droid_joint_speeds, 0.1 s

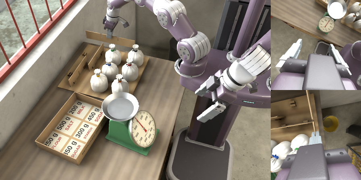R joints 122 57 11 61 10 40 -39, -217 -687 922, 0 -22 -98, -100 0 0, 2. L joints -36 12 -5 110 26 45 -58, 361 -115 1198, 10 -46 -88, -98 -22 0, 94. Torso joints 754. Base. Camera 921 -148 1862, -63 -21 -75, -31 95 -1

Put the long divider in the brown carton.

[-0.16, -0.60, 0.06, 0.43, 0.03, 0.11, -0.15, 1.00, 0.00, 0.00, 0.00, 0.00, 0.00, 0.00, 0.01, 0.00, -0.001, 0.000, 0.000, 0.00]
